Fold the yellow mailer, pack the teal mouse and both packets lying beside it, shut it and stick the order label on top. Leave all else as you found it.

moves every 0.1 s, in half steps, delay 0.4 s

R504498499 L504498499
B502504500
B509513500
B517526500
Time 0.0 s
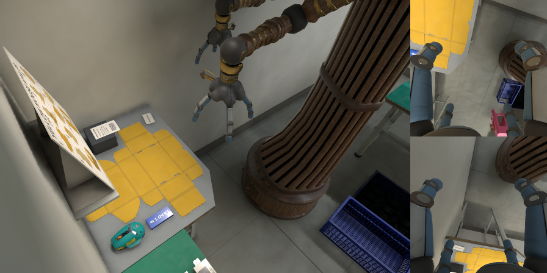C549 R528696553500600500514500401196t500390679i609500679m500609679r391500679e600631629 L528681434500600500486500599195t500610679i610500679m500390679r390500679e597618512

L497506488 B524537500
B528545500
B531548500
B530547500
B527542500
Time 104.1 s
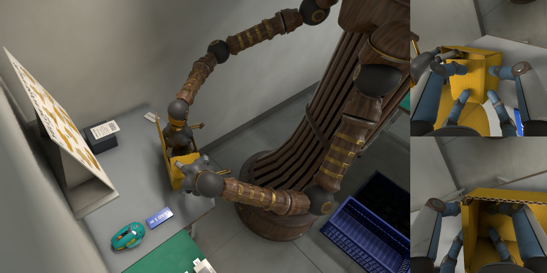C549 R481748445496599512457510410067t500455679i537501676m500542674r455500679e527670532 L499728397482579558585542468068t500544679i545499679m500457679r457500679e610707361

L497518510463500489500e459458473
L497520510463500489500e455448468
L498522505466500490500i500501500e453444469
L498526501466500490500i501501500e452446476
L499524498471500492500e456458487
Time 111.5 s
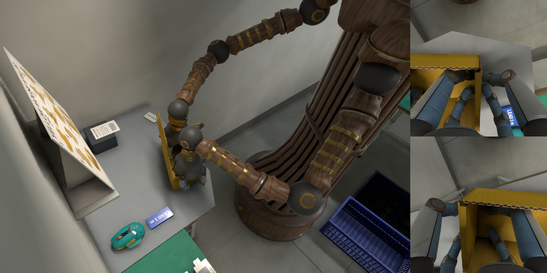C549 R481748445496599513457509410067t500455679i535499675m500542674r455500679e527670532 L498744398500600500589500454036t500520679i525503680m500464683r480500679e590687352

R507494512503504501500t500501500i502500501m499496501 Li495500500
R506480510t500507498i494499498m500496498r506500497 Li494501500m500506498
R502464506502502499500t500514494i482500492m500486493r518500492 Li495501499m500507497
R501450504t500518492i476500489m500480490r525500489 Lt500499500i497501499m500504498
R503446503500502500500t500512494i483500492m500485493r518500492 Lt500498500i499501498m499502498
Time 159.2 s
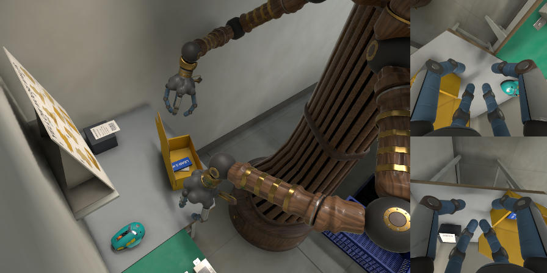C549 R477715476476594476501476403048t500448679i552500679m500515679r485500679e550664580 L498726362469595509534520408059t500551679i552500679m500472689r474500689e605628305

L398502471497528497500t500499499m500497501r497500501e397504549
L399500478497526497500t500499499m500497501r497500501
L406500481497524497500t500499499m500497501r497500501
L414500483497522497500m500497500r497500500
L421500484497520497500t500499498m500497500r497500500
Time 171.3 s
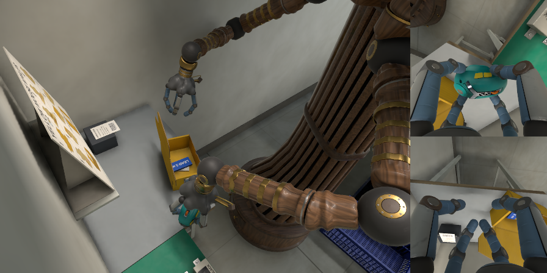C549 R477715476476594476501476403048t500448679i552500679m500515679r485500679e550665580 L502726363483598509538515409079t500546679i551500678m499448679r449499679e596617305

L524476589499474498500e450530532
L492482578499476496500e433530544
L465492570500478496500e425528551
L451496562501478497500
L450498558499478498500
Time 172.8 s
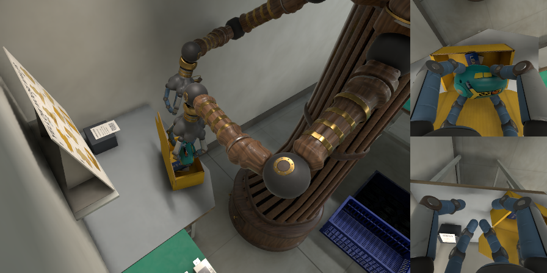C549 R477716476476594476501476403048t500448679i552500679m500515679r485500679e550664580 L491717421489599497588508453079t500546679i551500678m499448679r449500679e556633338

L499548498
L502538499
L502526499
L502516499
L504508499
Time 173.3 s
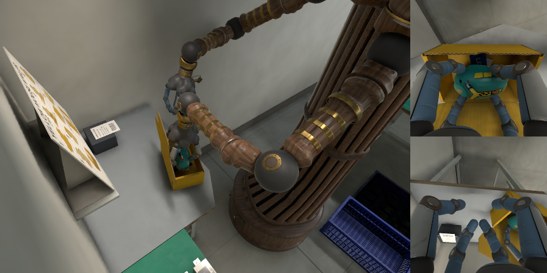C549 R477715476476594476501476403048t500448679i552500679m500515679r485500679e550665580 L487732424489599496589508456079t500546679i551500678m499448679r449500678e554640344

hold
hold
L503498501t499489497i487497496m504516496r517504495
Lt500495498i494499498m502507498r508502498
Lt500501500i501500500m500499500r500500501
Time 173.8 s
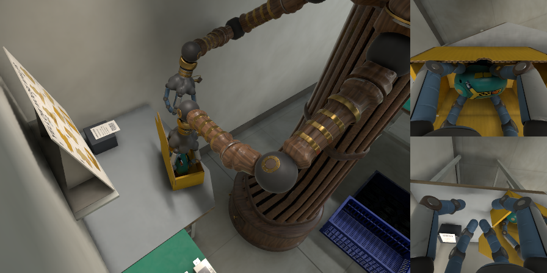C549 R477715476476594476501476403048t500448679i552500679m500515679r485500679e550665580 L486739424489599496589508456079t500546679i551499678m499448679r449500678e556644346

Lt500501500r499500500
L503494501t500501500i502499500m500498500r499500500
L503484501t500502500i502500500m500498500r498501499
L502462499t500504500i504500500m500496500r496501500
L502444499t500505500i503500500m500498500r497500500e490472491
L506432498t500505500i501500500m501500500r499500500e489466487
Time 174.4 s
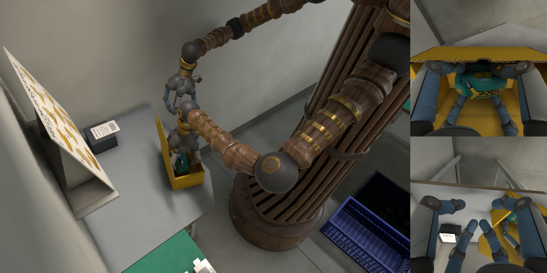C549 R477715476476594476501476403048t500448679i552500679m500515679r485500679e550665580 L487739424489599496589509456082t500548679i553499678m499446679r447499679e556644346

L507430497i499501500e490468487
L512436497e493472488
L512444497
L509468496
L504488499
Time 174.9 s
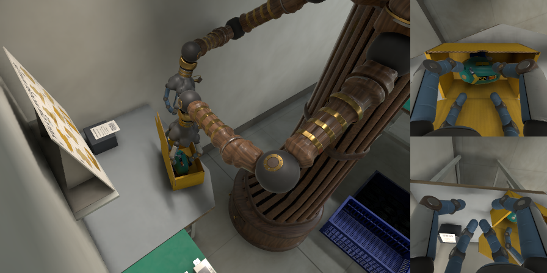C549 R477716476476594476501476403048t500448679i552500679m500515679r485500679e550664580 L487726424488599496589509456090t500554679i556499678m499444679r445500678e555639343

hold
hold
hold
hold
L502500499
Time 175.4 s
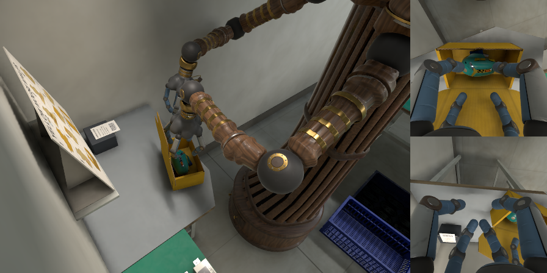C549 R477715476476594476501476403048t500448679i552500679m500515679r485500679e550665580 L489717423488599496589509456091t500555679i555500678m500445679r445500678e554634340

hold
L502500499
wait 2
Rt500502500i497500500m500503500r497500500
hold
Rt500502500i498500500m500503500r497500500
Rm500503500r497500500
Rm500503500r497500500
Rm500503500r497500500
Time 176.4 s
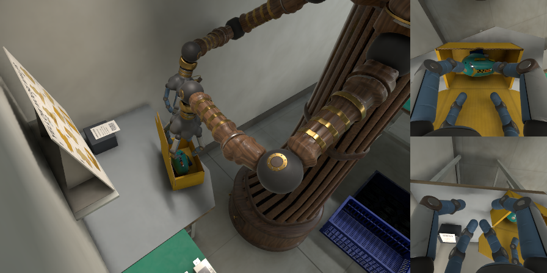C549 R477715476476594476501476403048t500449679i551500679m500516679r484500679e550665580 L489717423489599496589509456091t500555679i555500678m500445679r445500678e554634340

Rm500503500r497500500
Rm500503500r497500500
Rm500503500r497500500
Rm500503500r497500500
Rm500503500r497500500
Rm500503500r497500500
Rm500503500r497500500
Rm500503500r497500500
R502498499m500503500r497500500
R501498497m500503500r497500500
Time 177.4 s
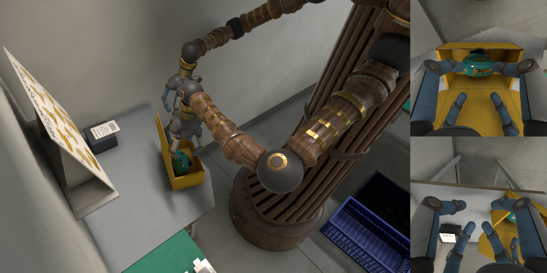C549 R477715476476594476501476403056t500450679i550500679m500525679r475500679e550665580 L489717423489599496589509456091t500555679i555500678m500445679r445500678e554634340

Rm500503500r497500500
Rm500503500r497500500
Rm500503500r497500500
Rm500503500r497500500
R506500498497502497500t500502500i498500500m500517500r483500500 L506484500503500503500t500494500i495500500m500505500r505500500
R506506493491504488500e498502494 L513458499513500506500t500489500i490500500m500511500r510500500
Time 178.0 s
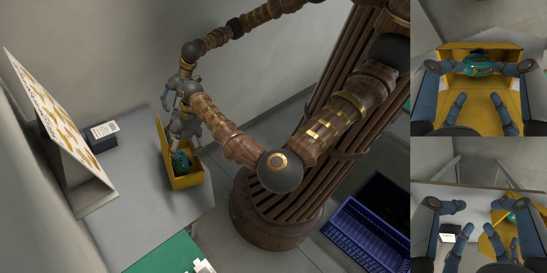C549 R477715476476594476501476403060t500450679i550500679m500530679r470500679e550665580 L489717423489599496589509456091t500555679i555500678m500445679r445500678e554634340

R506510489486508482500t500502500 L518432497521502509500t500488500i489500500m500512500r511500500
R507512486484510476500 L522414496526504511500t500488500i489500500m500512500r511500500e553492445
R509514486483512472500 L516406496530504512500t500488500i489500500m500512500r511500500e558492445
R507514486481512473500 L506402493531504514500t500488500i489500500m500512500r511500500e559494449
R507516486480512471500 L493404492529504512500t500488500i489500500m500512500r511500500
R506516489480510471500 L481406490527504513500t500495500i488500500m500512500r511500500
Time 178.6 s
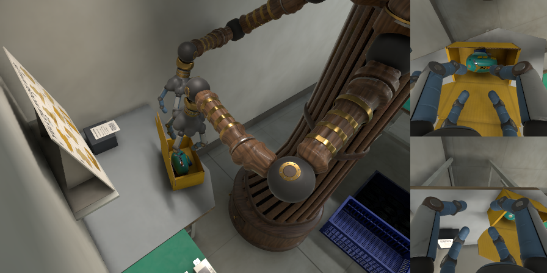C549 R479718474487594469492468406075t500452679i548500679m500547679r453500679e550666578 L492704423482598510588520456067t500542679i544500679m500456679r456500678e563633330

R508516488481510473500 L470414488526504511500t500495500i490500500m500506500r510500500
R508516488483512472500 L459426484521504509500t500496500i495500500m500506500r505500500e515494488
R510516487483512472500 L450446481516504507500t500499499i499500499m500502499r501500499e499488496
R508516488481512473500 L438470479510502505500t500495498i493500497m500509497r506500497e485490506
R505520479482510475500 L440496479t500499500i498500500m500501500r502500500
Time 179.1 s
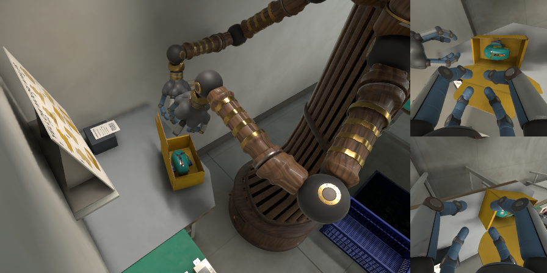C549 R481722470505589454474457414076t500452679i548500679m500547679r453500679e552670574 L489680422472590533583540461038t500528679i530500679m500471679r470500679e574631321

R498526467486508480500 L450514483t500496499i496500499m500505498r504500499
R494526457491506488500 L470530490t500493497i491500496m500509495r509500496
R491524456 L490538497t500501501i501500501m500498501r499500501
R492520469 L504542500
R497520486 L507540502e506518504
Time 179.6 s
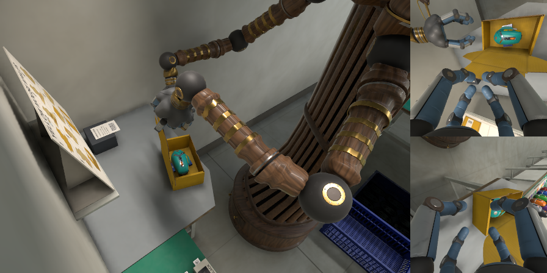C549 R483727464521576439454453425076t500452679i548500679m500547679r453500679e554675568 L474672417470586542581546463027t500524678i523500678m500478678r476500678e574629320

R501520497 L505528502e501512504
R503518501 L503512501
R501514504
R503510503502500499500
Ri497497499m497498500
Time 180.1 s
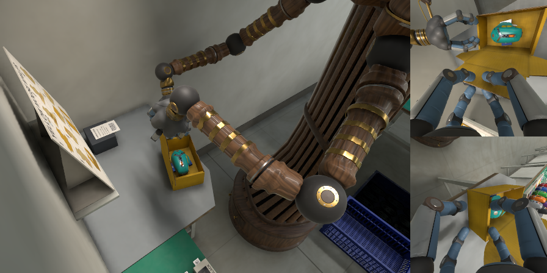C549 R480733456523574437451453427076t500452679i548500679m500547679r453500679e550676560 L471682416470585542580547463028t500524679i524500679m500476679r476500678e574634322

R503508501i496496499
Rm496497500 L501498502
Ri495495499m495496500
Ri494495499
Ri494494499m494495500 L501498502
R503508501i493494499
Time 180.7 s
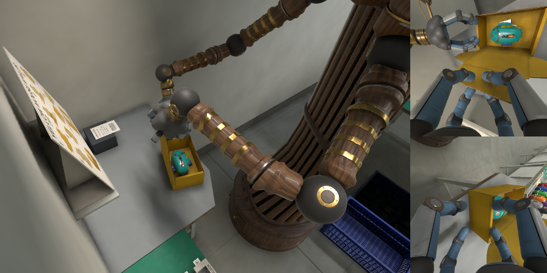C549 R480735456523573436450452428079t500452679i551503679m503550679r453500679e551676560 L471683416469585542580547464029t500524679i524500679m500476679r475500679e575635322

Ri493494499m494495500 L501498502
Ri493494499m494495500
Ri493494499m493495500
Ri492494499 Lt500497500i498500500m500503500r502500500
Ri492493499 Lt500494500i495500500m500505500r504500500
Lr505500500
Rm493495500 Lt500494500i495500500m500505500r505500500
Ri492493498 Lt500494500i495500500m500505500r505500500
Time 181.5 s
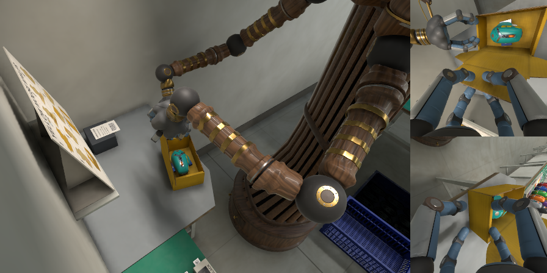C549 R480734455523573435450452428077t500452679i549501679m501548679r453500679e551676560 L471683416469585542580547464028t500524679i524500679m500476679r475500679e574635323

Lt500494500i495500500m500505500r505500500
Rm493496499 Lt500494500i495500500m500506500r505500500
Rm493496499 Lt500500499i494500500m501501499r505500500
Ri491493498 Li494500500r505500500
Rm493496499 Li494500500r501500500
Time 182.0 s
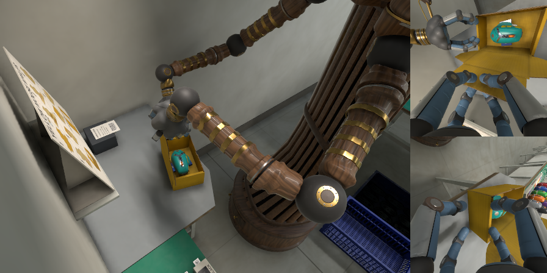C549 R480734455523573435450451428076t500452679i549501679m501548679r453500679e551676560 L471683416469585542580547464014t500516679i518500679m499482679r482500679e574635323

Lt500498499i498500499m501502499r502500499
Lt500492497i491500494m501510495r510501494
Lt500487493i483500488m501519490r518501489
Ri492493498 Lt500484491i477500484m501523486r523501485
Lr521501486
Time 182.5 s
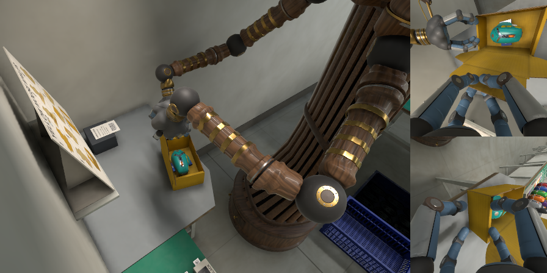C549 R480734455523573435450452428076t500452679i548500679m500548679r453500679e551676560 L471683416469585542580547464012t500515679i512500680m499483679r486499680e574635323

Li479500486m502520488
hold
Lm503519488
hold
Ri492492498 L503496501499500503500
L505498502498500507500
L512500504494500517500
L520500507491500525500
L525502509488500530500
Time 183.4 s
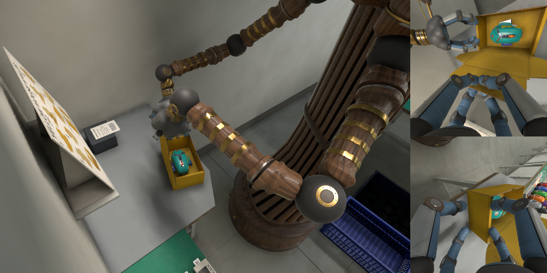C549 R480734455523573435450452428077t500452679i548500679m500548679r453500679e551676560 L471683416469585542581547464005t500512678i510500678m498487678r488499678e574635323

Rm493495500 L525504509488500535500i480500487m504520487r520501487
L528510511488500535500
L530514512488500535500e555548502
Ri493492498m494495499 L530520512488500535500
L530526512488500535500i481501488m506521487
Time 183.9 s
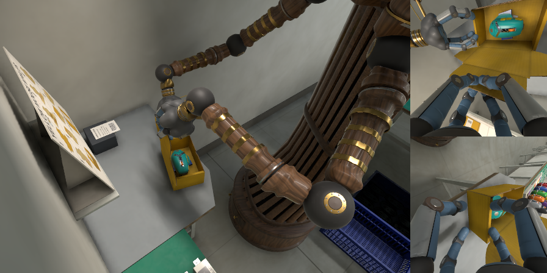C549 R480734455523573435450452428077t500452679i547500679m500548679r453500679e551676559 L474684417455581537572557460005t500512678i510500678m498487678r488499678e581639321

L526534511485500534500
Ri494492498m495495499 L523540510485500534500
L519544510487500533500i482503489r520504488
L516544507487498533500
L513544506487498533500i481501488r519504488
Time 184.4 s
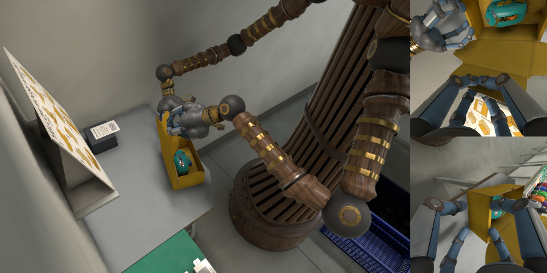C549 R480734455523573435450451428077t500452679i547500679m499548679r453500679e551676559 L481686419430566529550573453005t500510677i510499678m497486678r488498678e598654321

L509546505487500533500t500488492
Ri494492499m495495499 L503546503487500533500r519505489
L501546502489500532500r519506488
L499542503491500527500i480499487m499520488r519507489e551540553
L499536503492500518500i480498487r519508488e526522533
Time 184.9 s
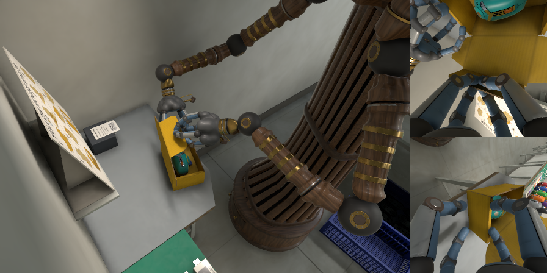C549 R480734455523573435450451428077t500452679i547500678m500548679r453500679e551676559 L486695421411540521522579443004t500511678i511501679m500487677r489497678e624675334

Ri495492499 L499528503497500508500i480497487r519509488e508510516
L499518503500500500500
Rm496494499 Li479495487r520510488
Li478498485r521505487
L501510502t500490494i483498489m500515491r516504490
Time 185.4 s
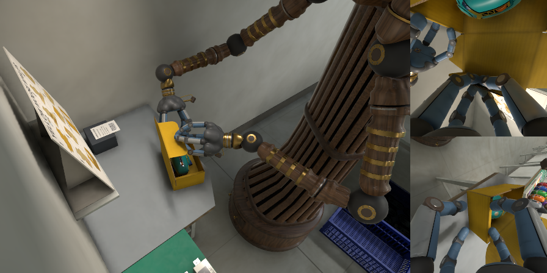C549 R480734455523573435450452428077t500452679i547500679m500548679r453500679e550676559 L486702421403517518501576435004t500512678i511502679m500488677r488496678e637684346

L501502502503502486500t500497498i494499497m500505497r506501497
L501490502506502478500t500501500i501500500m500499500r499500500
Ri495492499 L501482502509500473500t500501500i501500500m500499500r499500500
L501478502510500470500t500501500i502500500m500498500r498500500
L499472503509500468500t500502500i503500500r498500500
L496470501511500468500t500505500i507500500m500495500r495501500
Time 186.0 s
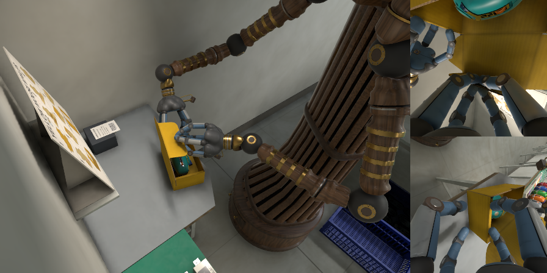C549 R480734455523573435450452428077t500452679i548500679m500548679r453500679e550676559 L486702421403518519502577436005t500512678i512502679m500487678r488495678e636683344

L493468498511502468500t500511500i513499500m500487500r489503500
L492466497511502468500t500516500i517499500m500479500r484504500
L494462500509500468500t500518500i519499500m500475500r481503501
L500460504509500473500t500519500i520499500m500480501r480502501
Rm495494500 L519454510505500481500t500517500i519499500m500484501r481501500
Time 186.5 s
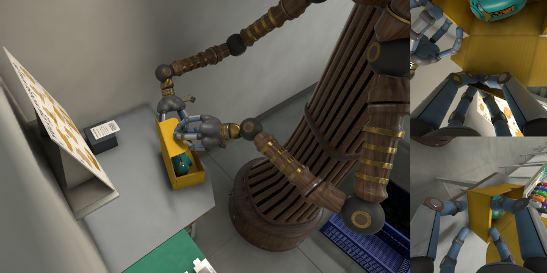C549 R480734455523573435450452428077t500452679i548500679m500548679r453500679e550676559 L486695421412543522525579445015t500517679i516502679m500483678r483495678e615667327

L537452511503502490500m500492501r487501500
L550460502498508494500
Ri494492499m494494499 L552476486492514497500
L551500465487520499500
L549518450483528500500e546408437
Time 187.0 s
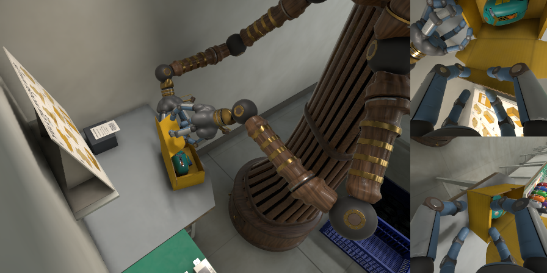C549 R480734455523573435450452428076t500452679i548500679m501548679r453500679e551676559 L488684422425560526543575450070t500544679i543500679m500454679r457499679e603655321

L548526442481532501500e546390437
L547528440478532500500
L548528442478530500500
L548528442480530499500
L547530440480532499500
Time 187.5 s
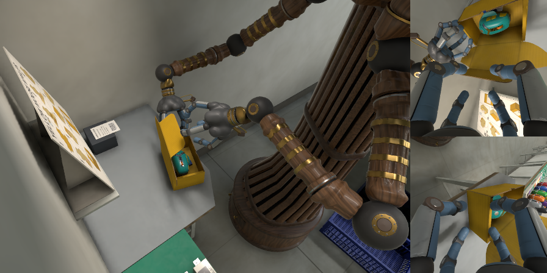C549 R480734455523573435450452428076t500452679i548500679m500548679r453500679e551676559 L500682416430564531536569438075t500547679i548500679m500452679r452500679e610641310

L547532439483530496500
L537538440492516486500
Ri494493499 L523540444501500476500
L507536457507488474500
Rm494495498 L497528471511482474500
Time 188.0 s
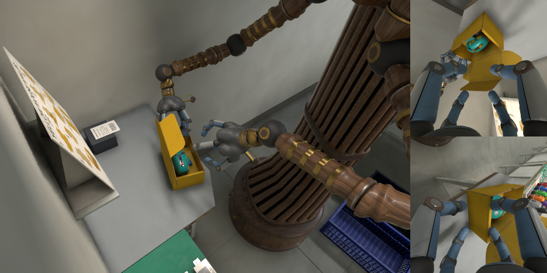C549 R480734455523573435450452428076t500452679i548500679m500548679r453500679e551676559 L515691398441571538512554417075t500547679i548500679m500452679r452500679e622605297

L496526478513480473500
L496526478513478473500
Ri495493499 L496526478513478473500
L496526478513480473500
L493524477511480474500e435454521
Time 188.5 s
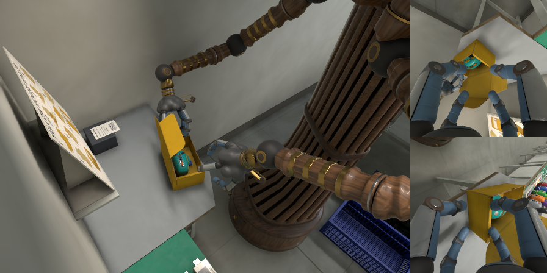C549 R480734455523573435450452428076t500452679i548500679m500548679r453500679e551676559 L519700387453579539526554420075t500547679i548500679m500452679r452500679e615590297

Rm495495499 L493524477512478476500e462488513
L495526476512478476500e492528501
Re494496502 L496526478513478473500e516558492
Rm494494500 L496524480513478473500
Ri495493500 L496526478514478475500
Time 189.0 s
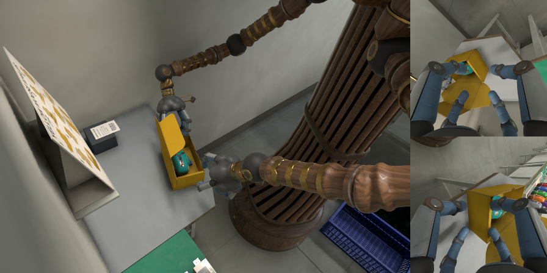C549 R480734455523573436450452428076t500452679i548500679m500548678r453500679e550676559 L518708380466584541554554435075t500547679i548500679m500452679r452500679e601578301

L486528475514480475500
L475526475513480478500
L449516475505488485500e464536512
L426508476500494494500e447526519
L414502478497498497500e438524522
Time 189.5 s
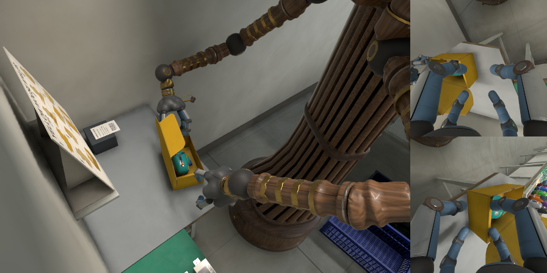C549 R480734455523573436450452428076t500452679i548500679m500548679r453500679e550676560 L517715373477586546578545456075t500547679i548500679m500452679r452500679e603590299

L418502483e437522525
Ri495494499m494495499 L431500504496500500500e441516525
L448498525e449508524
L480500549e460496518
Ri495494498m494495498 L508498557
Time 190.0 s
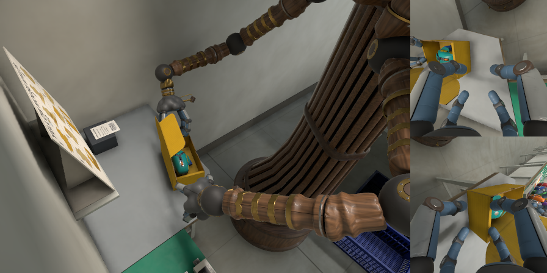C549 R480734455523573436450452428076t500452679i548500679m500548679r453500679e550675560 L501720366483586549587536467075t500547679i548500679m500452679r452500679e595601302

L535496544
L549494526
L553496524e510478494
L548498535
L535496546
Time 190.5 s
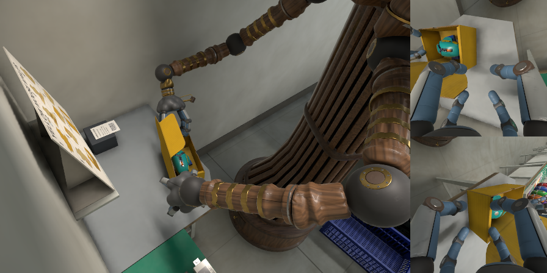C549 R480734455523573435450452428076t500452679i548500679m500548679r453500679e550676560 L492720375484586547587535466075t500547679i548500679m500452679r452500679e584600307

Ri496494500 L526500554500502500500m503502499
Rm495495500 L511508549503510501500m504501500
L498518539504516500500m505500500
Ri496494500 L495530526507516502500e497570508
Ri496494500 L496540512510512503500m504499501e510580505
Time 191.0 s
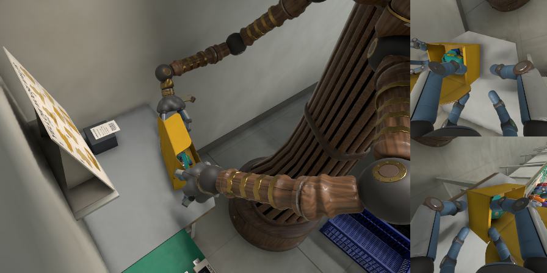C549 R480734455523573436451452428076t500452679i547499678m500548678r453500679e550675560 L503719382483586547587536467076t500547679i548500679m497452679r452500679e585594306

L498542507512508502500m503498501e517580504
L500538504510504503500e515564505
L499532503m502497501
L499524503m501497501
L501520504m500497501
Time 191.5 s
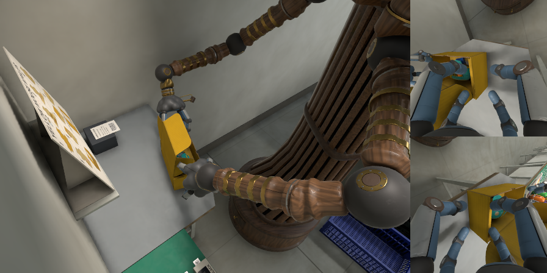C549 R480734455523573436450452428077t500452679i548500679m500548679r453500679e550676560 L503727390487583554582540460074t500547679i548500679m501454678r452500679e586610307

Ri496495500 L501518504
Rm494494499 L501516502m498499500
Lm497500500
Li498503501m496501500
Li498504501m495502500
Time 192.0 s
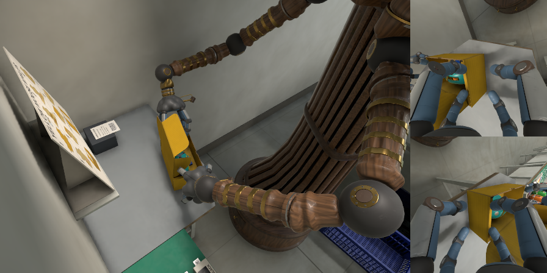C549 R480734455523573436450452428077t500452679i548500679m500548679r453500679e550676560 L503733391486580558582542460076t500547679i548499678m503452679r452500679e587617308

R503508503t500502500i495497500m497496499r503500500 Li497505501m494502499
R508488510t500504500i494499500m499498500r505500500 Lm493502499
R513466521505498502500t500504500i499500500m500499500 Li497506501m493503499
R508452553508498503500t500504500r505500500 Li497506502m492503500
R499448580513498506500t500504500r504500500e502476549
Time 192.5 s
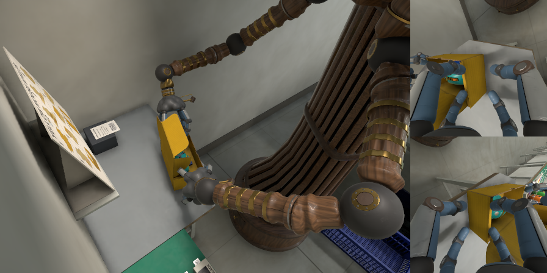C549 R480734456523573436451452428077t500452679i547500679m500548679r453500679e550676560 L503734391487580559581543461078t500547679i549497678m504450679r452500679e589619308

R483450588517500506500t500502499i493500498m501494498r504500498e488462550 Li497506502m491503500
R463454581519500505500t500510496i480500494m500481494r516500494e468452538 Li497506501
R439468548517498504500t500502500i495500500m500495500r501500500e443446508 Li498507501m492503499
R420480510512498504500m500498502r497500502e425444478 L500514500m492503499
R415490482510498503500t500502500i496500499m500496499r503500499e420446456 Lm492503499
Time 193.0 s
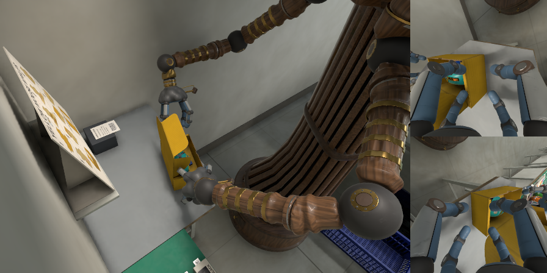C549 R482726466521577440452455425070t500458679i546500679m500547679r459500679e552674568 L503733391487579560581543460077t500547679i548498679m502451679r452500679e589619308

R420496467t500498501i503500501m500501501r496500501e427452445 Li499507501m491503499
R441498454503500503500
R467498449503502503500 Lm491503499
R505500448 Li499508501m490503499
R537502457m500501500
